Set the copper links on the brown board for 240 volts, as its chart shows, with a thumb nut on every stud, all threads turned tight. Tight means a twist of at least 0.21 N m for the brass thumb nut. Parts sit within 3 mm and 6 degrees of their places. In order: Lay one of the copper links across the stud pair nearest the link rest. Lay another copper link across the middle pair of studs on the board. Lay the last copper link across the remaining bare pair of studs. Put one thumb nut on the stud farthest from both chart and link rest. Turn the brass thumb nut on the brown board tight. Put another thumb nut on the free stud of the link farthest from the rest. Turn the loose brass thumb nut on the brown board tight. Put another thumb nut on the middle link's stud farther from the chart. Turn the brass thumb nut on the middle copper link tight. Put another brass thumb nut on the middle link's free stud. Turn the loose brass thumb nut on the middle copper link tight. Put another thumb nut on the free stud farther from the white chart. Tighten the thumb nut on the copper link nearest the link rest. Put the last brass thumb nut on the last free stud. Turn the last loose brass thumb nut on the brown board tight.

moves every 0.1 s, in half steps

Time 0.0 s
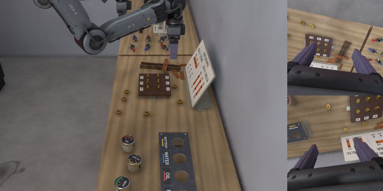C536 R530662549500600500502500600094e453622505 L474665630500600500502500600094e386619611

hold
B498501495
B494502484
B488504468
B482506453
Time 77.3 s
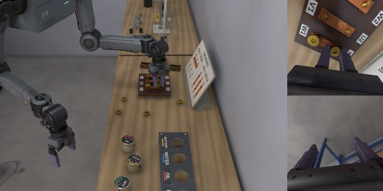C536 R418738472500600500543500590094e348667526 L519732589500600500598500521027e435675610

L500500500500616500500
L500500502500618500500
L500500502500618500500
L500500502500618500500e513498495
L500500500500618498500e502500502
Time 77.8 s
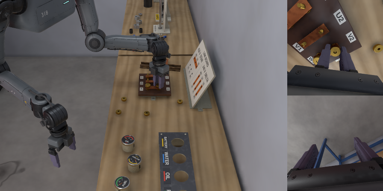C536 R419738472500600500543500590094e348667526 L518732589499600500562500421027e440674607

L500500500500618498500e500502502
L500500500500616500500e500502500
L500500500500608500500e498500502
L500500500500592500510e498500502
L500500500500556500508
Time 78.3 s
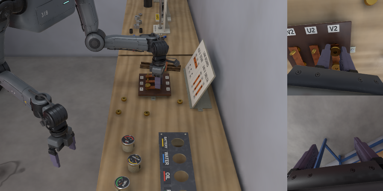C536 R419738472500600500543500590094e348667526 L518732589500600500465500406027e440674607

hold
hold
L500500500500492500500
L500500500500454500500
L500500500500412500500
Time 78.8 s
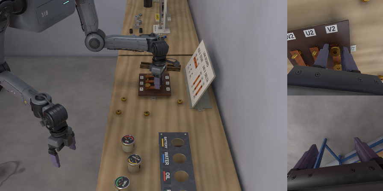C536 R419738472500600500543500590094e348667526 L519732589500600500471500404035e440674608

L500500500500390500500
L500500500500384500500
L500500500500382500500
L500500500502382500500
L500500500502384500500
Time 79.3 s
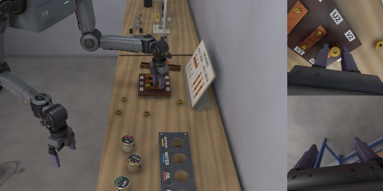C536 R419738472500600500543500590094e348667526 L518732589499600500571500430035e434675611

L500500500500384498500
L500500500500382498500
L500500500500382500500
L502500500500384500500
L500500500500382500500
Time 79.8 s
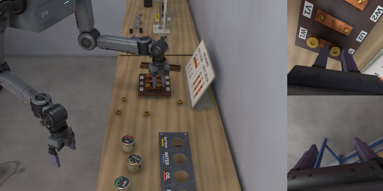C536 R419738472500600500543500590094e348667526 L519732589500600500594500533035e432675614

L498500500500382500500
L500500500500384500500
L502500500500384500500
L502500500500382500500
L500500500500382500500
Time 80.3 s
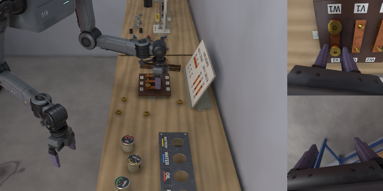C536 R419738472500600500543500590094e348667526 L519732589500600500511500599035e433675616

L498500502500382500500
L500500502500384500500
L502500500500384500500
L502500498500382500500
L500500500500382500500e532498497
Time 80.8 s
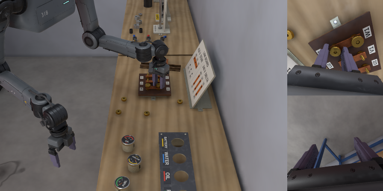C536 R419738472500600500543500590094e348667526 L519732589500600500415500553035e438675616

L498500500500382500500
L500500500500384500500
L500500500500384500500e512498500
L500500500500382500500e500500500
L498500500500382500500e498500500
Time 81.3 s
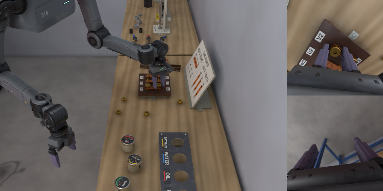C536 R419738472500600500543500590094e348667526 L519732589500600500415500447035e443674616

L500500500500384500500e498500500
L500500500498392500500e500500500
L500500500498406500465e502500500
L500500500500444500500
hold
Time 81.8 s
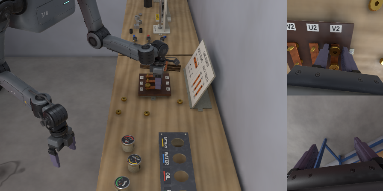C536 R419738472500600500543500590094e348667526 L518732589500600500486500401034e443674616

hold
hold
hold
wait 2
L500500500500544500500
L500500500500590500500
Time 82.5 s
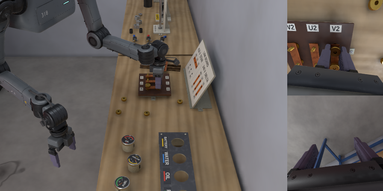C536 R419738472500600500543500590094e348667526 L518732589500600500474500403027e442674616

L500500500500608500500
L500500500500612500500
L500500500500614500500
L500500500500614500500
L500500500500612500500
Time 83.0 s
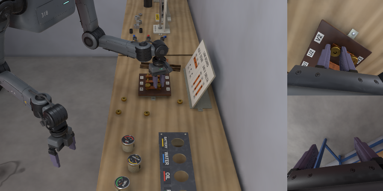C536 R419738472500600500543500590094e348667526 L518732589500600500403500475027e436675616

L500500500500612500500
L500500500500612500500
L500500500500614500500
L500500500500614500500
L500500500500612500500
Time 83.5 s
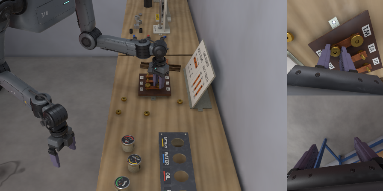C536 R419738472500600500543500590094e348667526 L519732589500600500432500574027e433675615

L500500500500612500500
L500500500500614500500
L500500500500612500500
L500500500500612500500
L500500500500612500500
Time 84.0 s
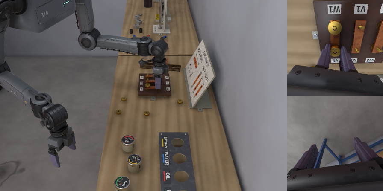C536 R419738472500600500543500590094e348667526 L519733589500600500532500595027e432675614

L500500500500614500500
L500500500500614500500
L500500500500612500500
L500500500500612500500
L500500500500612500500e525496485
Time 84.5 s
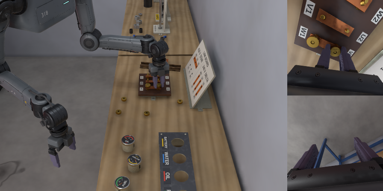C536 R419738472500600500543500590094e348667526 L519733589500600500599500517027e434675611

L500500500500612500500
L500500500500614500500
L500500500500614500500
L500500500500612500500e511498496
L500500500502612500500e500500500
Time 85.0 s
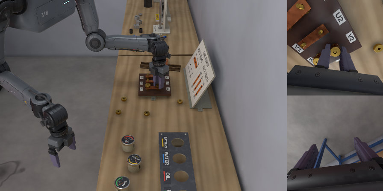C536 R419738472500600500543500590094e348667526 L518733589500600499562500421027e441674608

L500500500502614500500e500500500
L500500500500614500500e500500500
L500500500500612500500e500498500
L500500500500600500500e500500500
L500500500500584500500
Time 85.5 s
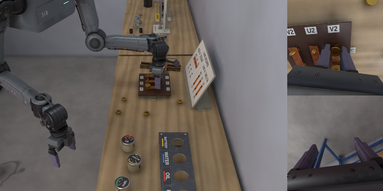C536 R419738472500600500543500590094e348667526 L519733589500600500465500406028e441674608

L500500500500562500500e504498497
L502500500500542500500
L500500500500522500500
L500500500500508500500
hold
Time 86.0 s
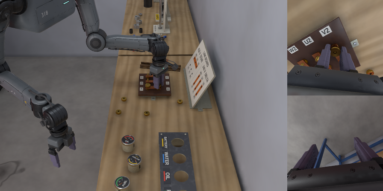C536 R419738472500600500543500590094e348667526 L519733589500600500436500423027e442674608

hold
L500500500500502500510
L500500500500500500508
L500500500500500500500
hold
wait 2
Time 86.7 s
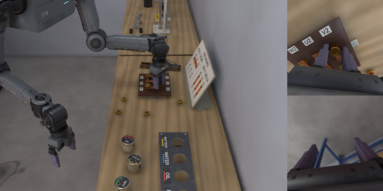C536 R419738472500600500543500590094e348667526 L519733589500600500436500423035e442674608

L500496500
L500492500
L500486500
L496478501e485498475
L486476501500488500500e468500474
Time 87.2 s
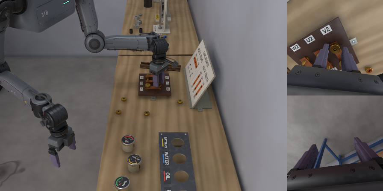C536 R419738472500600500543500590094e348667526 L518729589500600500437500423035e440673603

L474478501500464500500e457502478
L462484502500440500500e449502490
L453492499500420500500e440502506
L453504499500412502500e442504524
L462516502500410500500e453504538
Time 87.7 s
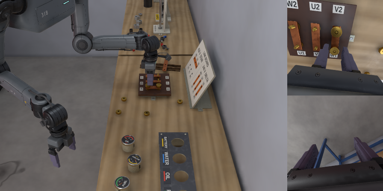C536 R418738472500600500543500590094e348667526 L508726589500600500490500401035e426674602

L476522503500410500500e468504543
L488524500500410500500
L496520499500416500500
L500514500500432500500
L500510500500454500500
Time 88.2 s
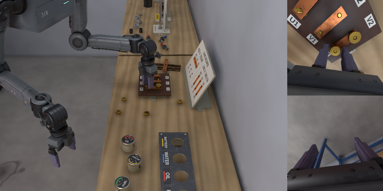C536 R419738472500600500543500590094e348667526 L504732589500600500563500423035e420675612

L500506500500476500500
L500504500500490500465
hold
hold
hold
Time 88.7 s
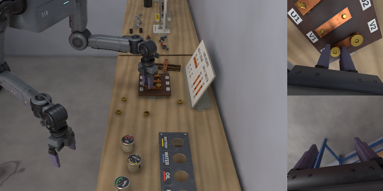C536 R419738472500600500543500590094e348667526 L505733589500600500572500431027e420675614

hold
hold
L500500500500526500500
L500500500500570500500
L500500500500596500500
L500500500500600500500
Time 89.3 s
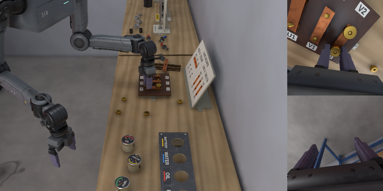C536 R419738472500600500543500590094e348667526 L505733589500600500527500404028e422675612

L500500500500586500500
L500500500500564500500
L500500500500538500500
L500500500500516500500
hold
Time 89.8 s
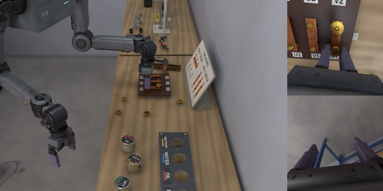C536 R419738472500600500543500590094e348667526 L505733589500600500487500401027e424675610

hold
L500500500500502500510
L500500500500502500508
hold
hold
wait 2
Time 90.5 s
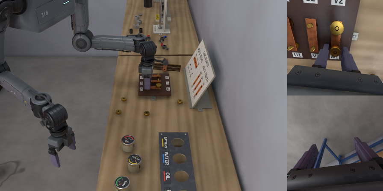C536 R419738472500600500543500590094e348667526 L505733589500600500486500401035e424675610

L500496500500486500500
L500488500500460500500
L495482497500432500500
L486476493500412500500
L473478487500402500500
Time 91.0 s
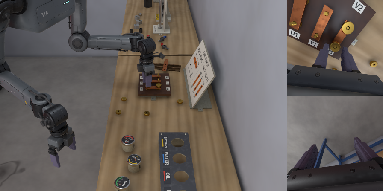C536 R419738472500600500543500590094e348667526 L503728588500600500541500409035e420674608

L457486478500400500500
L443492471500400500505
L434496467500400500500
L432502465500398500500
L431506463498398500500
